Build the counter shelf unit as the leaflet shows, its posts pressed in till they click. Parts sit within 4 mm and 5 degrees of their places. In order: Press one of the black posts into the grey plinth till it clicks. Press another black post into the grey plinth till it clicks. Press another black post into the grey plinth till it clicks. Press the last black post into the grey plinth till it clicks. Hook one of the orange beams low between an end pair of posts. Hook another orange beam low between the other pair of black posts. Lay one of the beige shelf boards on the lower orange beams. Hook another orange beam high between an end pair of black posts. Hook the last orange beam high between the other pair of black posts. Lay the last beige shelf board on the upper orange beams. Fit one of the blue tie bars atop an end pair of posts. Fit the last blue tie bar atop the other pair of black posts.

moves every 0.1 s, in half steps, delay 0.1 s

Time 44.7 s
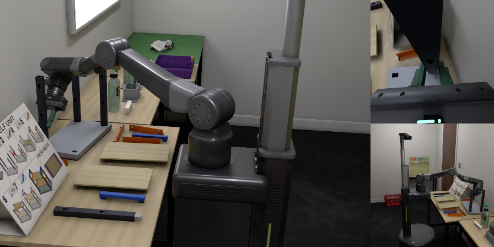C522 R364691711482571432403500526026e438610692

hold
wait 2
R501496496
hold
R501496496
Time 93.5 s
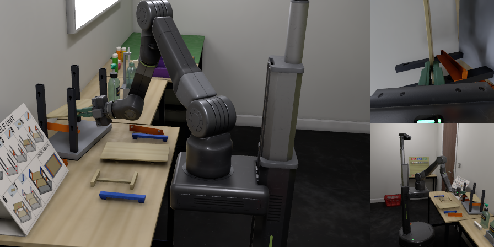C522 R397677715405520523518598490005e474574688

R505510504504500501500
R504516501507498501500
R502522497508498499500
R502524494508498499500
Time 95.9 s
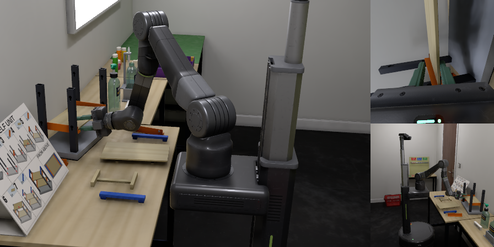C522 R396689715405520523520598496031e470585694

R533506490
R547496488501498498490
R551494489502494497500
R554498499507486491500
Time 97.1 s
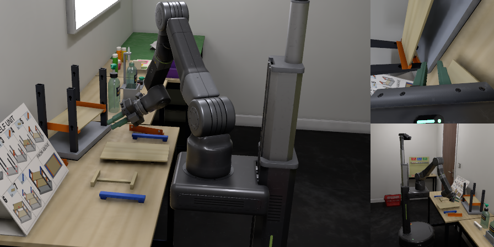C522 R429695729417555490547578541020e488576698

R574508577531460453500
R574508580532460449500
R573508582530462448500
R570508579530462448500
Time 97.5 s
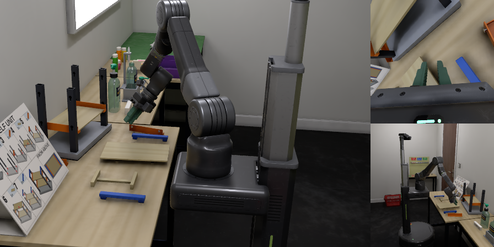C522 R445697746445582485552548571020e488575697

R567508577529464446500
R557510567525468451500
R542514550519472459500
R530516533514478468500
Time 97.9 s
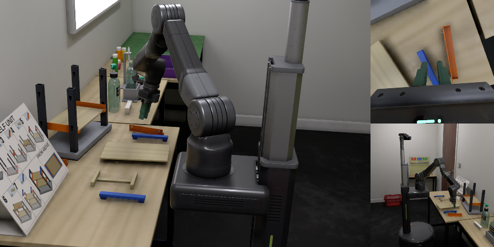C522 R458699761477597492544517588020e484579698

R517516518510484477500
R507510508505492486500
R503504502
R502498501
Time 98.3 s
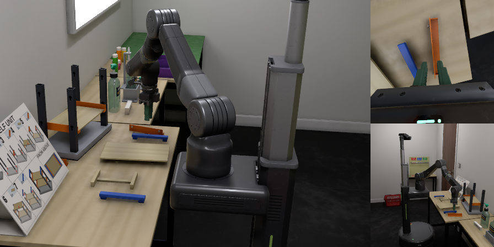C522 R463702767499600499532502595020e480583699

hold
hold
R502518497503498500500
R502536497
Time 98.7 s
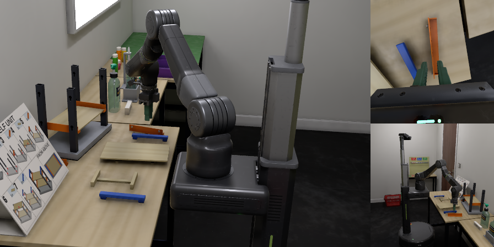C522 R463703768500600500532500595020e480584699

R501546498
R501546498
R501540498
R501532498
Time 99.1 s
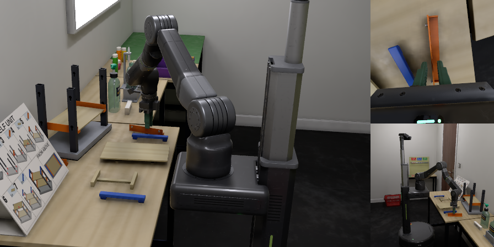C522 R464711768500600500531500595020e479589702

R501516498
hold
R501498498
R501498498500502500480
hold
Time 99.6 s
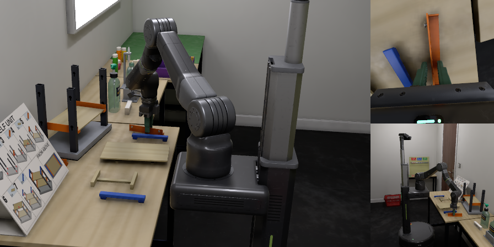C522 R464716768500600500531500595020e478592703

hold
hold
hold
hold
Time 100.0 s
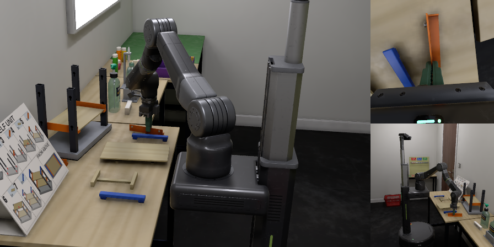C522 R464716768500600500532500595002e478592703

R501494498
R501472498
R501446498
R500434497
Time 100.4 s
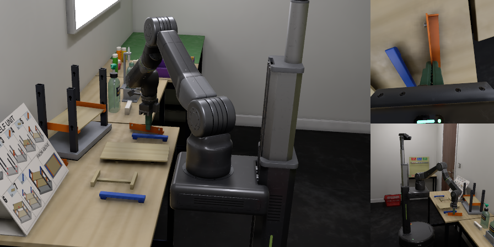C522 R464714768500600500532500595002e478591703

R500438497
R501460498
hold
hold
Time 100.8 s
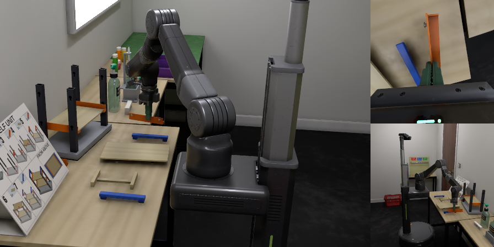C522 R464702768500600500532500595002e480583699

hold
R490480487500498497500
R474458475
R451440455497498498500
R434434441494498498500
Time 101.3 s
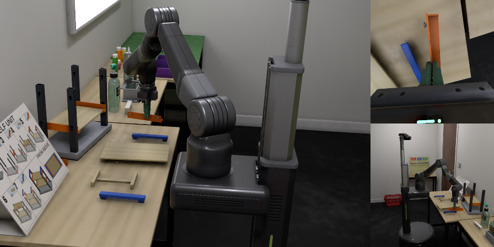C522 R461698766501600500532499595002e479580696

R419434435494496498500
R411436432494496498500
R406440435
R401444439500498500500
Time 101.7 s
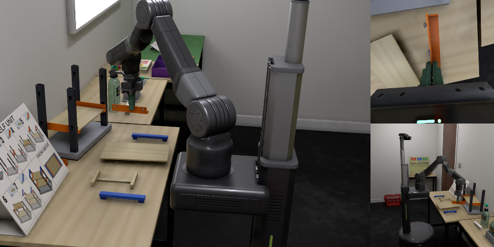C522 R444685752503600496529503596002e472572685

R397448443
R395448447500496503500
R396450448
R396450445502498504500
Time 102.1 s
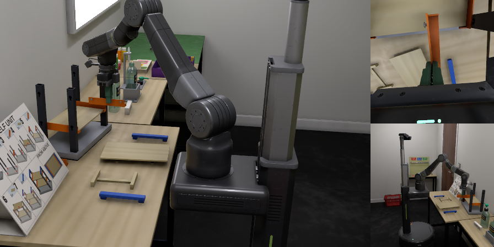C522 R422673740503600496528503596002e464568675

R396450442504498505500
R398452442504498505500
R405456439
R418464436502500501500
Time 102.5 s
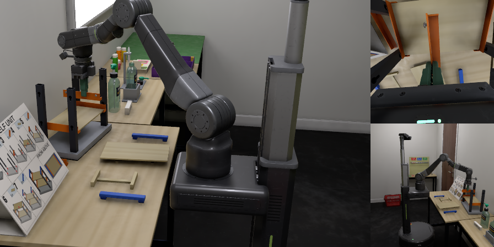C522 R399663729501600498526501597002e456568666

R444476439502500501500
R469486446
R485492458
R492498468
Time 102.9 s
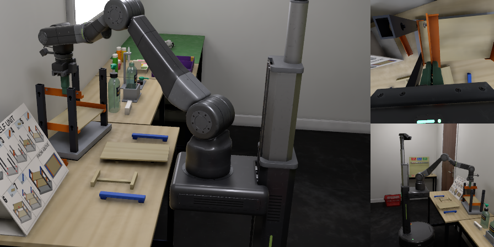C522 R386658717500600499526500597002e451568658

R496498479
hold
hold
hold
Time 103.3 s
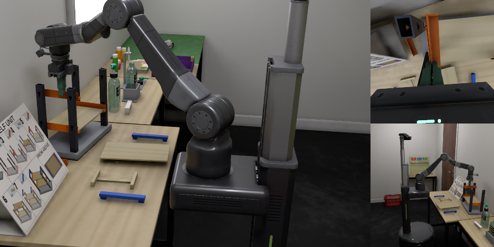C522 R384658712500600499526501597002e451567656

R503498500
hold
hold
R503496500
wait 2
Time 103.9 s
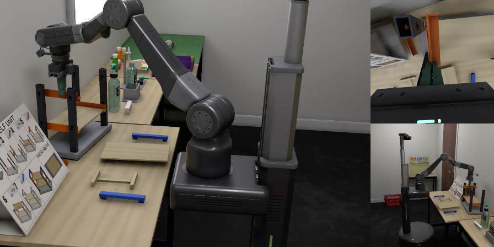C522 R385658712500600499526501597002e451567656

R502498497
hold
R502496491
R501494486503500500500
R498496483
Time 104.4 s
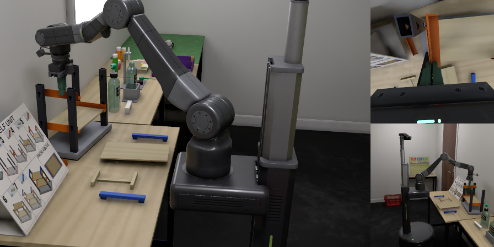C522 R385658711500600499526501597002e451567656

R498496483
R498498483
R499498484
R500500490
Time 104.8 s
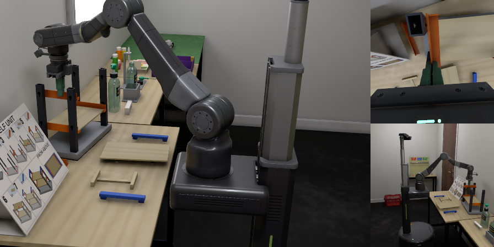C522 R384657709500600500526500597002e451565654

R501504496
R501510496
R501514496
R501518498
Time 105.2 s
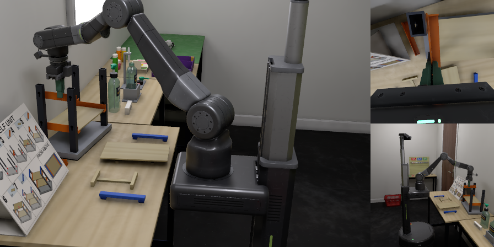C522 R384659708500600500526500597002e451566653

R501518498
hold
R502508497
hold
hold
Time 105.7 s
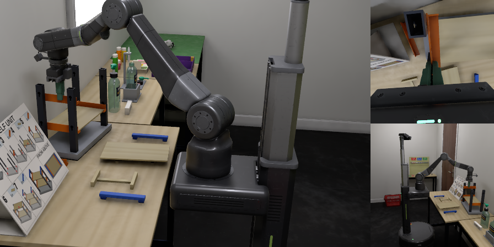C522 R384661708500600500526499597002e450567654

R502502497
R502498497500500500515
hold
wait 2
R503494500
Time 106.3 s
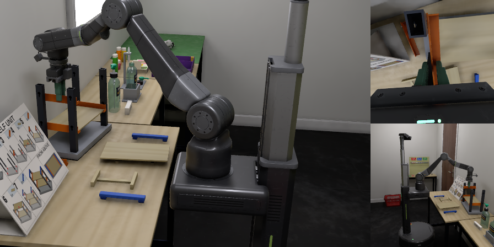C522 R384661708500600500526500597017e450566654

R503478500
R503462500
R503454502
R504454511500500500504
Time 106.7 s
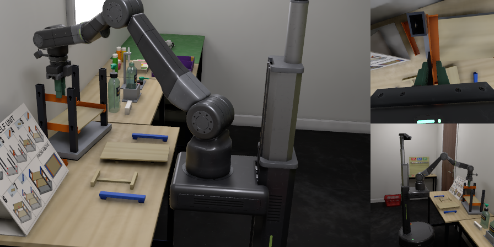C522 R384657708500600500526500597017e452565653

R508456519
R508460522499502502500
R502470507494512508500
R494482485486524515500
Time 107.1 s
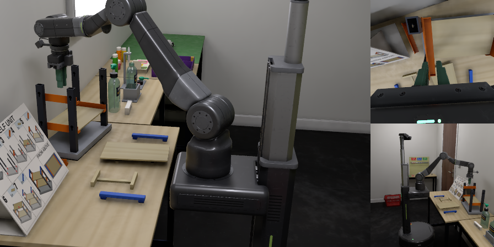C522 R385648712500600500527500596020e454564654

R487486462477536523500
R481488443470546530500
R483494427464552527500
R486500416459552524500
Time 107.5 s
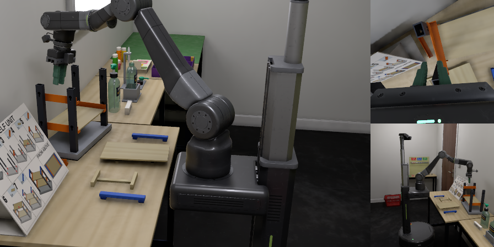C522 R382645705483598487548520585021e459559654

R498506415455552519500
R511512417455552516500
R520518422453552512500
R525524426451552511500
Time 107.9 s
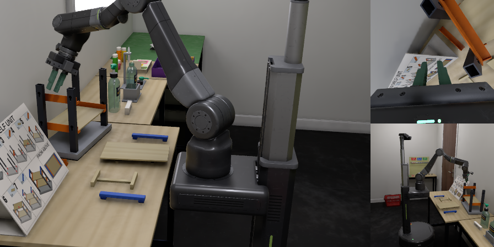C522 R380646690463588470568548555021e466552651

R525532436453554509500
R523542447454554505500
R522550462453554502500
R523558477454554500500
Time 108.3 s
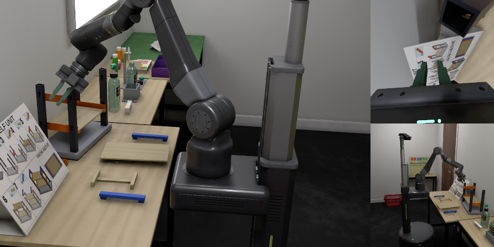C522 R385652675442572462577564505021e472549650

R520564493456554499500
R519570502456556499500
R516574512458556498500
R514574518460556497500
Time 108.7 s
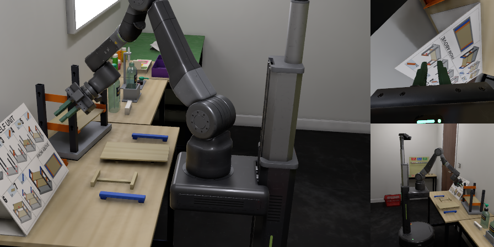C522 R389668672426559468566554448021e470553657

R510574526458556495500
R507576533457556497500
R503576532460556497500
R500574530461556498500
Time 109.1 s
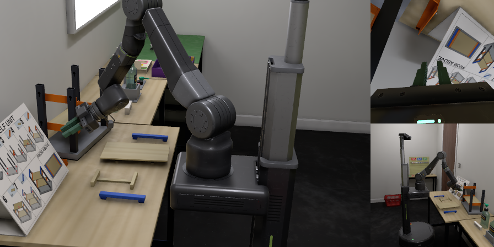C522 R391684678417553483537530412021e464564669

R495562519468548498500
R494550511474538498500
R496534505480526500500
R498522503487518500500
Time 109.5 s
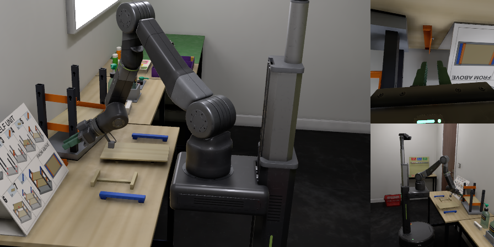C522 R390699683415553501503506400021e458575676

hold
R501500498
R502498497
hold
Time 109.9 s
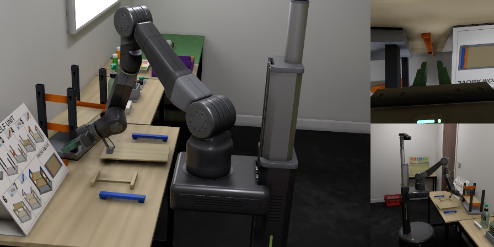C522 R390702683415553504495500400021e456578677

R500500497
R497514498
R492528497499500502500
R490538497
R488540499
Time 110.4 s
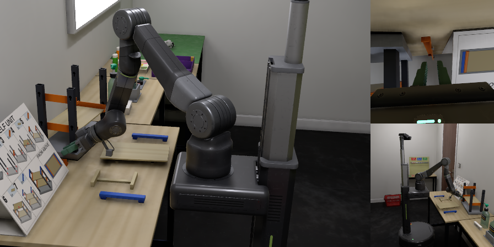C522 R389704683415553504495500400021e455581678

R491536498
R494528498
R497514498
hold
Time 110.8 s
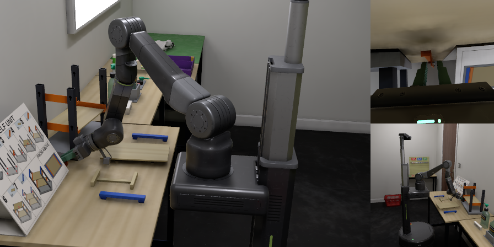C522 R386713683415553504495499400021e451589681

R501498498
R503498500500500500480
hold
hold
hold
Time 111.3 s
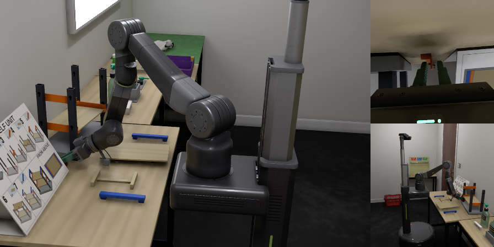C522 R386714683415553504495499400015e451590681

hold
hold
R501494498
R501472498
